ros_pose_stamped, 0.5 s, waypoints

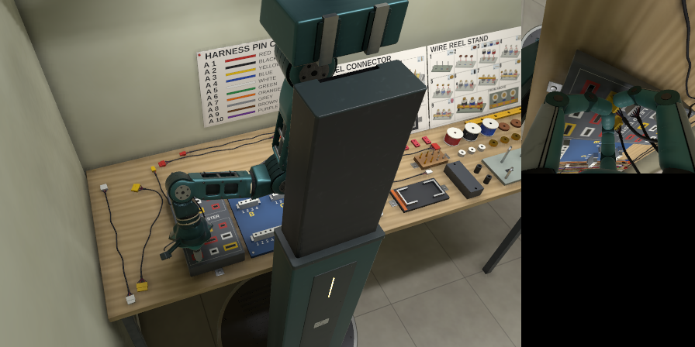R 98 278 834, 23 -5 -97, 97 -4 23, 8, tips 0 -4 130, 14 8 137, -14 8 137. Base. Camera -611 385 1924, 61 -26 -75, -37 -93 2
pose: {position: {x: 0.0981, y: 0.2775, z: 0.8339}, orientation: {x: 0.718, y: 0.686, z: 0.064, w: 0.098}}
gripper: {position: 0.0077}
thumb: {thumb_x: 0.0000, thumb_y: -0.0037, thumb_z: 0.1297}
index: {index_x: 0.0143, index_y: 0.0083, index_z: 0.1367}
middle: {middle_x: -0.0140, middle_y: 0.0081, middle_z: 0.1365}
base: {forward: 0.0000, left: 0.0000, turn_left: 0.000}

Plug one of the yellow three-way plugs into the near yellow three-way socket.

pose: {position: {x: 0.1029, y: 0.2783, z: 0.8364}, orientation: {x: 0.690, y: 0.687, z: 0.135, w: 0.181}}
gripper: {position: 0.0000}
thumb: {thumb_x: 0.0000, thumb_y: -0.0038, thumb_z: 0.1298}
index: {index_x: -0.0027, index_y: -0.0017, index_z: 0.1226}
middle: {middle_x: 0.0020, middle_y: -0.0009, middle_z: 0.1235}
